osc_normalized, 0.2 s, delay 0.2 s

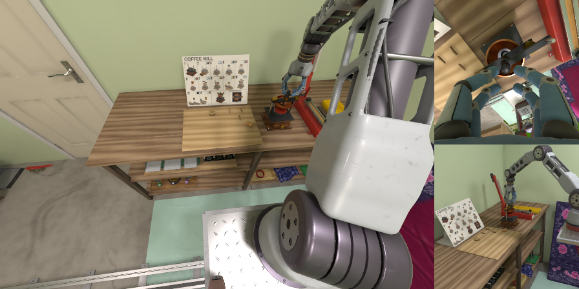R 805 -251 233, -1 0 -100, -49 -87 0, 24, tips 18 -20 146, 18 20 146, -18 19 146, -18 -20 147. Base. Head -6 54. Camera 195 183 672, 58 -6 -81, -10 -99 0

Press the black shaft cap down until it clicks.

[0.000, 0.000, 0.003, 0.000, 0.000, 0.000, 0.86, 0.000, 0.022, 0.000, 0.000, -0.020, 0.001, 0.000, -0.026, 0.000, 0.000, 0.026, 0.000, 0.000, 0.000, 0.000, 0.000, 0.000]
